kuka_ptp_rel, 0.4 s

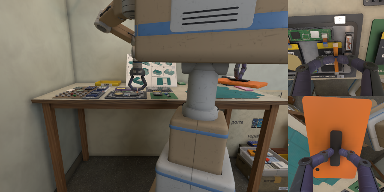R joints 111 19 -116 117 -64 9 36, 333 -165 939, 0 0 -100, -87 50 0, 10, tips 0 -13 144, 0 14 145. L joints 91 65 -120 123 -65 -16 -102, 264 380 829, 0 0 -100, 40 -92 -1, 3, tips 0 10 130, 0 -10 131. Torso joints 524. Base. Camera -551 -9 1029, 89 38 -25, 39 -92 1

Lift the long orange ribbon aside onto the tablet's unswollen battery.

R: PTP_REL {A1 -0.01, A2 0.05, A3 -0.03, A4 -0.03, A5 0.02, A6 0.00, A7 -0.08}
R: GRIP(0.0)
L: PTP_REL {A1 -0.97, A2 -0.32, A3 -0.19, A4 -0.75, A5 0.93, A6 -0.55, A7 -0.59}
L: GRIP(0.0)
